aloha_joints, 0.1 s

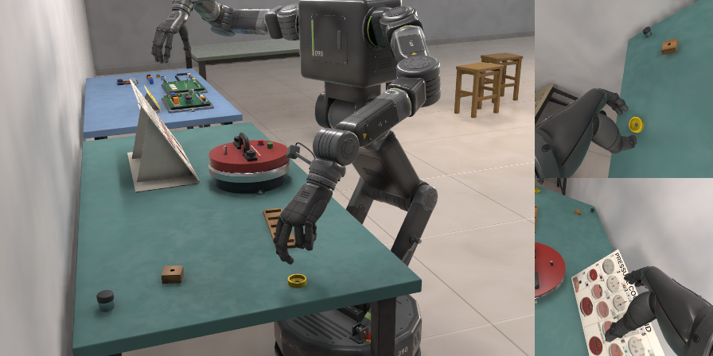R joints 72 83 -46 119 90 -78 16, 394 -345 358, 0 0 -100, 94 34 0, 96, tips 15 -12 123, 21 106 124, 4 106 125, -13 107 122, -28 104 102. L joints 68 49 -81 47 81 -38 7, 622 485 70, -1 -1 -100, -99 -12 1, 50, tips 15 -14 125, 24 -79 126, 6 -79 126, -10 -40 66, -22 -39 60. Torso joints 351. Base. Camera 1301 1299 609, -57 -75 -34, -79 61 -5
[1.194, 0.855, -1.412, 0.823, 1.408, -0.667, 0.122, 0.52, 0.015, -0.014, 0.125, 0.024, -0.079, 0.126, 0.006, -0.079, 0.126, -0.010, -0.040, 0.066, -0.022, -0.039, 0.060, 1.258, 1.446, -0.797, 2.073, 1.579, -1.365, 0.282, 1.00, 0.015, -0.012, 0.123, 0.021, 0.106, 0.124, 0.004, 0.106, 0.125, -0.013, 0.107, 0.122, -0.028, 0.104, 0.102, 0.351, 0.000, 0.000, 0.000]

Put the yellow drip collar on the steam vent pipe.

[1.168, 0.776, -1.393, 0.680, 1.427, -0.630, 0.070, 0.52, 0.015, -0.014, 0.125, 0.024, -0.079, 0.126, 0.006, -0.079, 0.126, -0.010, -0.040, 0.065, -0.021, -0.039, 0.059, 1.258, 1.447, -0.797, 2.073, 1.580, -1.365, 0.282, 1.00, 0.015, -0.012, 0.123, 0.021, 0.106, 0.124, 0.004, 0.106, 0.125, -0.013, 0.107, 0.122, -0.028, 0.104, 0.102, 0.351, 0.000, 0.000, 0.000]
